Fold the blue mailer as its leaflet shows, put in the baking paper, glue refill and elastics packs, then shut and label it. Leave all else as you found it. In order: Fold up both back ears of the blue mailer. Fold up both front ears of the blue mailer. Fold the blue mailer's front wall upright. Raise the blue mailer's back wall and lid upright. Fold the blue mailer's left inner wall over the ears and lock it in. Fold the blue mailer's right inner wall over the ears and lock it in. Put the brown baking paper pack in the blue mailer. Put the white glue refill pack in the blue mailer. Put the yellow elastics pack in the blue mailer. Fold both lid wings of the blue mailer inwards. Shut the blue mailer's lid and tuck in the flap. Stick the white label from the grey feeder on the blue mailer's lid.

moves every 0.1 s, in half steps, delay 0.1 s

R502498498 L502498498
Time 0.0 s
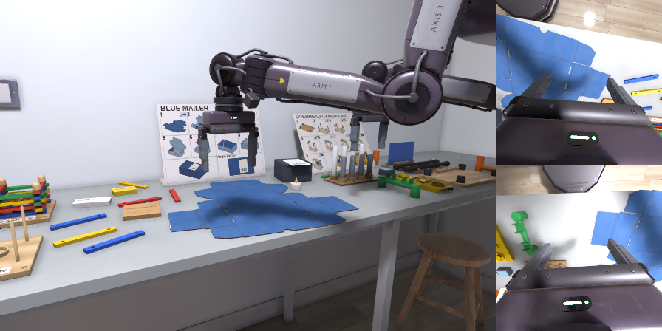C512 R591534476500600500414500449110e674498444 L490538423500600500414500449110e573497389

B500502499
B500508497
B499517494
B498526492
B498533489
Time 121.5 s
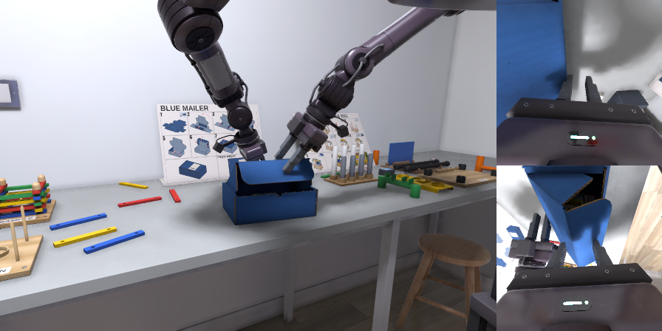C512 R522541444445582517527536411051e619437438 L510560475528593525472483594024e476464391

R497518514502502500500e497524493
R499518512500502500500e504530493
R500518508502500500500
R502518502506500501500
R502518498513500505500
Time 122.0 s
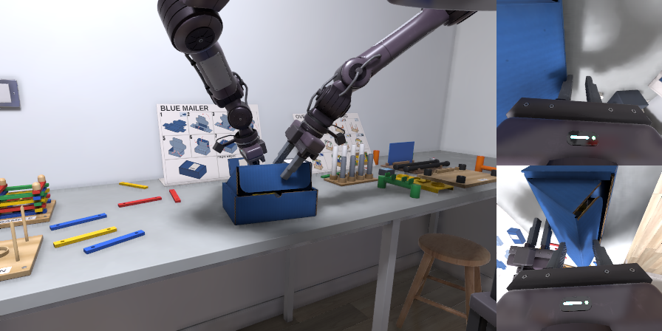C512 R521546446446582518527537411051e619442437 L510560475528593525472483595024e476464391

R503516497519500506500e502526492
R503516495521500505500e508534490
R504514493516502503500e515540487
R504510493494502499497e517532489
R504506491473500494508
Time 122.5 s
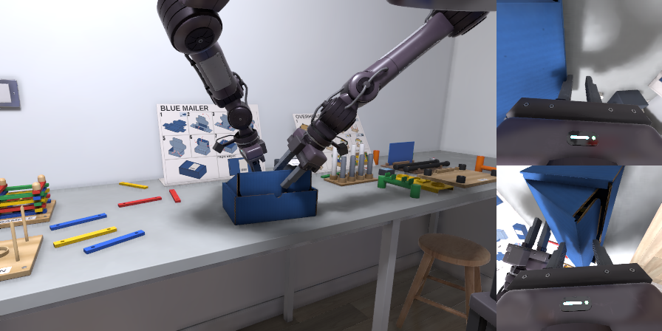C512 R522550444443577528525549416052e623450435 L510560475528593525472483595024e476464391

R507508487471500492500
R505512485477500493500
R505516485479500493500 L503498497
R505516485481500494500
R505514485483500494500
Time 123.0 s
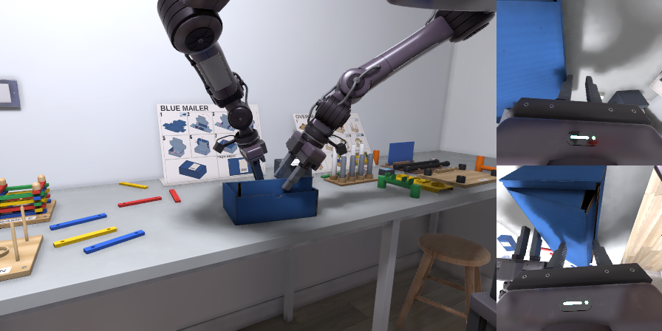C512 R523552442448585511527528408050e622451434 L510560475528593525472483595024e476464391

R505514487484500497500
R504514491486500497500 L500498502
R504514491489500495500 L499498506
R504518491 L500498508
R501514494 L500498508
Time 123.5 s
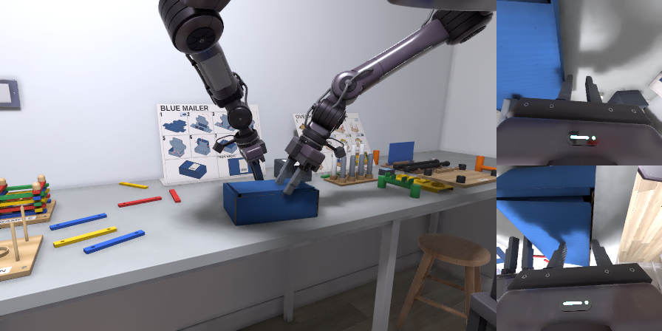C512 R523556441451587501528516405050e619453433 L510560476528593525472483595024e477464392

R501508494 L498496508
R501506494 L499496506
L500498502
R501506494498498500500
hold
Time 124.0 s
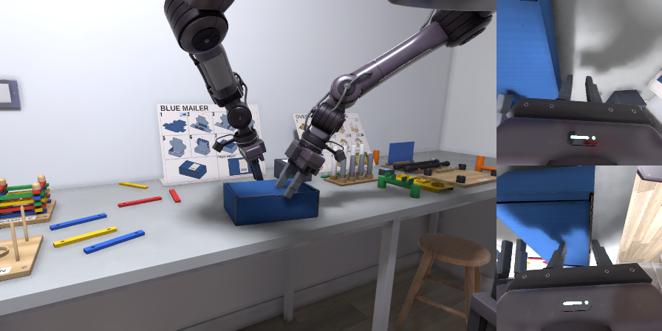C512 R523557441451587501528517405050e619454432 L509560478528593525472483595024e478464393

hold
R501480494504500501500 L489484495
R505456497512500503500e521472517 L475468492
R521446517525502506500e536464522 L465454490e469474491
R544456534536504504500 L462448487
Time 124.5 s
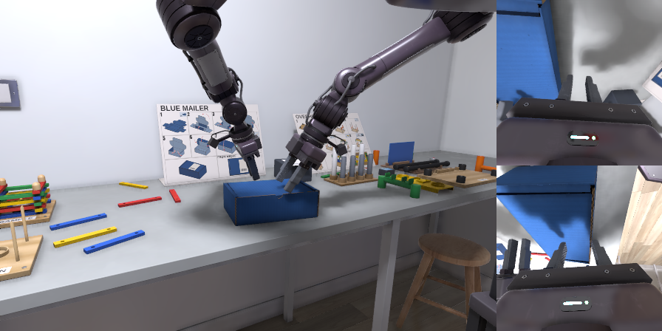C512 R525550442449586510527527407049e624449435 L504554477528593525472483595024e473461391

R566474554544508504500 L465452490
R577488566551510503500 L475466490
R582494572551512503500 L489480495
R582494572547512502500e553516491
R582498572539514498500e560534480
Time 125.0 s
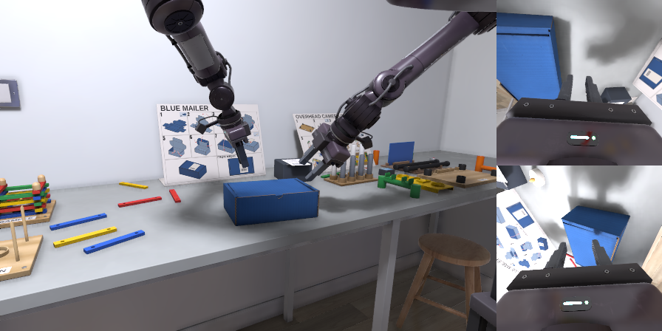C512 R544546460450571550518565426049e639447437 L498546476528593525472483595024e468457388

R587502570532518495500e557538476
R587502568526520493500e546530479
R586504566520520494500e534516485
R583506568516520493500e528518484
R583506568514522493500
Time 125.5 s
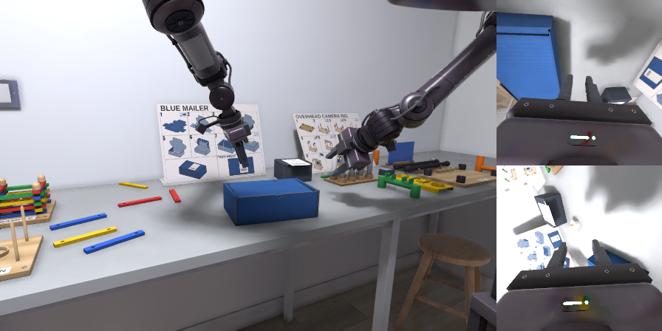C512 R568547480466559573510580440049e652453431 L498546476528593525472483595024e468457388

R586508566512524492500
R586506566512522492500
R586506564512522492500
R582504563510522492500
R568504552510518494500e497506497
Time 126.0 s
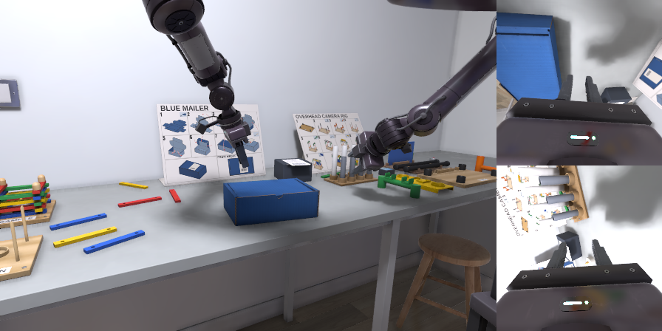C512 R593550500489552585504585448049e656456429 L498547476528593525472483595024e468457388

R553504538507514495500e492506500
R528500521505508497500
hold
hold
hold
